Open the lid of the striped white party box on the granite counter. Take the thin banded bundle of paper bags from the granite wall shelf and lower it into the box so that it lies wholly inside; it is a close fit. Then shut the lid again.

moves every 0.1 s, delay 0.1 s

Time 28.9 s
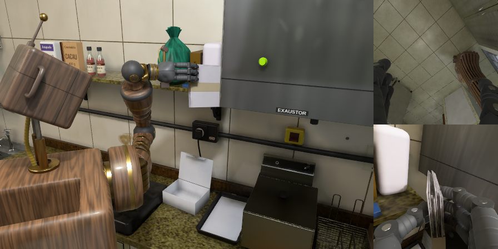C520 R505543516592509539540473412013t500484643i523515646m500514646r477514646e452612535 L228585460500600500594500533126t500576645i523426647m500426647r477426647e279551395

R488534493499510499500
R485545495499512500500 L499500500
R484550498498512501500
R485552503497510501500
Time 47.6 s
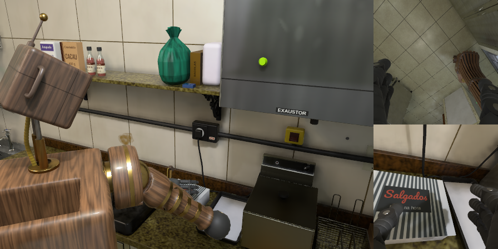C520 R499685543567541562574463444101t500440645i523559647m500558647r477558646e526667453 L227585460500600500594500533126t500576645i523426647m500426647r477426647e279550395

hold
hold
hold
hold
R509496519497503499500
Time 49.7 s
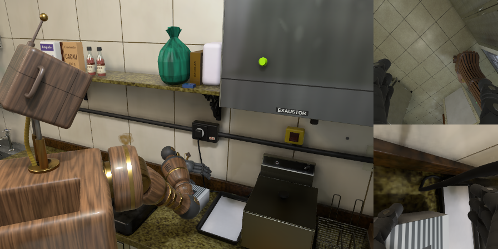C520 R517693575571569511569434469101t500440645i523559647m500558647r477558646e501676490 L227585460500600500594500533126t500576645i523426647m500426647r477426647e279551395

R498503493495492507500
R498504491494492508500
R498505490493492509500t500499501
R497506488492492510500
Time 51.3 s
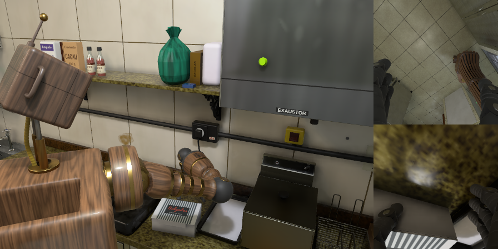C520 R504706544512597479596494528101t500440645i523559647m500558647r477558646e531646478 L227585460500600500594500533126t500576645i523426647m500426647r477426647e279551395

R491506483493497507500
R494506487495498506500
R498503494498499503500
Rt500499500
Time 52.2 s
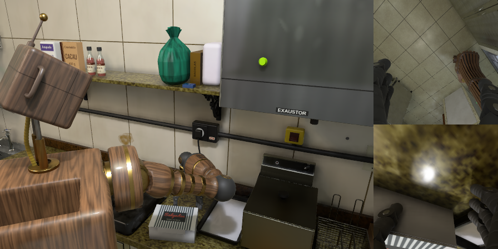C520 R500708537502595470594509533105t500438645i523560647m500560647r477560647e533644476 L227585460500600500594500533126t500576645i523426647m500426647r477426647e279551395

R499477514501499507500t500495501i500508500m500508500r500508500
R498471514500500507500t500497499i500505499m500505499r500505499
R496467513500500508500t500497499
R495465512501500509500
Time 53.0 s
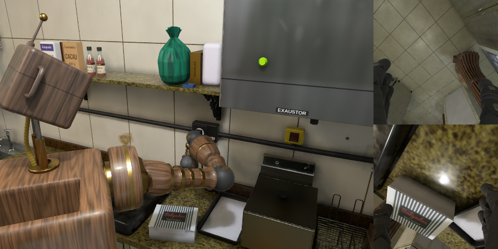C520 R497685548482594471589528535126t500424645i523574646m500574646r477574646e532637483 L227585460500600500594500533126t500576645i523426647m500426647r477426647e279551395

R499495501
hold
hold
hold
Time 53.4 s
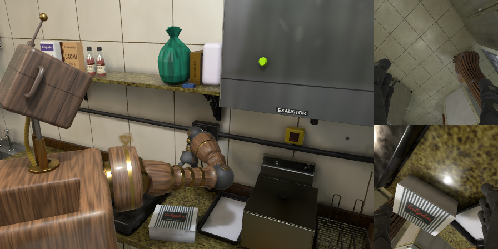C520 R496679550477593471588532535126t500424644i523574646m500574646r477574646e532636484 L227585460500600500594500533126t500576645i523426647m500426647r477426647e279551395

hold
hold
hold
hold
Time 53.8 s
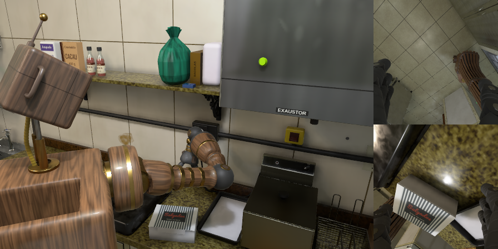C520 R496679550477593471588532535126t500424644i523574646m500574646r477574646e532636484 L227585460500600500594500533126t500576645i523426647m500426647r477426647e279550395

hold
hold
hold
hold
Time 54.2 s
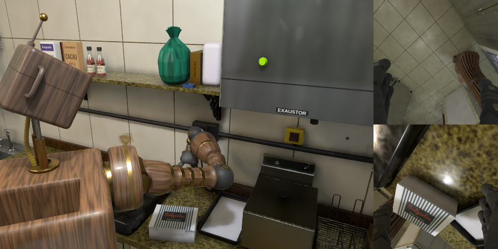C520 R496679550477593471588532535126t500424644i523574646m500574646r477574646e532636484 L227585460500600500594500533126t500576645i523426647m500426647r477426647e279550395

done
